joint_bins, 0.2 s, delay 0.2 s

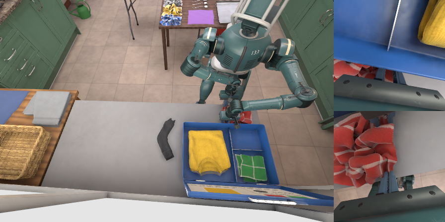R joints 107 9 -114 124 78 -65 103, 313 9 795, 21 6 -98, 24 -97 -1, 2. L joints 96 17 -107 94 -85 75 90, 441 25 793, 0 0 -100, 26 -97 0, 18. Torso joints 277. Base. Camera 916 -178 1725, -42 -18 -89, -30 95 -5

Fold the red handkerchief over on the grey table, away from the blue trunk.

128 128 128 128 128 128 128 0 128 129 129 128 129 128 128 30 128 128 128 128
